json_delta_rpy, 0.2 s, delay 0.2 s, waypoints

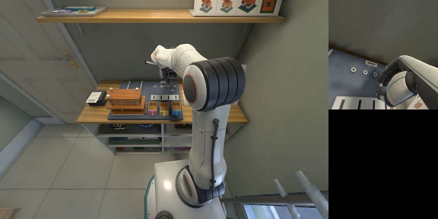R 710 48 136, -2 1 -100, 86 -50 -2, 20, tips 22 46 176, 33 87 178, 9 87 178, -14 57 94, -30 55 85. Base. Camera 18 147 655, 64 -8 -77, -12 -99 0

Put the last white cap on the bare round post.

{"arm": {"position": {"x": 26.9, "y": -54.4, "z": -46.2}, "rotation": {"roll": -0.6, "pitch": -0.9, "yaw": -0.9}, "thumb": {"thumb_x": -0.1, "thumb_y": 0.5, "thumb_z": 0.2}, "index": {"index_x": 0.0, "index_y": 0.1, "index_z": 0.0}, "middle": {"middle_x": 0.0, "middle_y": -0.4, "middle_z": 0.1}, "ring": {"ring_x": -0.1, "ring_y": 0.5, "ring_z": -0.8}, "little": {"little_x": 0.5, "little_y": -0.1, "little_z": 0.1}}, "base": {"forward": 0.2, "left": -0.7, "turn_left": 0.0}}
